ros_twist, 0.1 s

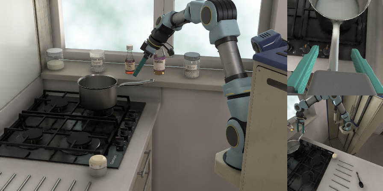R 155 -777 214, 36 -35 -86, -70 -71 0, 62. Camera 1113 656 854, -52 -75 -40, -82 57 0

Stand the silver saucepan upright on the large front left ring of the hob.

twist: {linear: {x: 0.053, y: -0.052, z: -0.069}, angular: {x: -0.51, y: -0.50, z: -0.01}}
gripper: {position: 0.048}
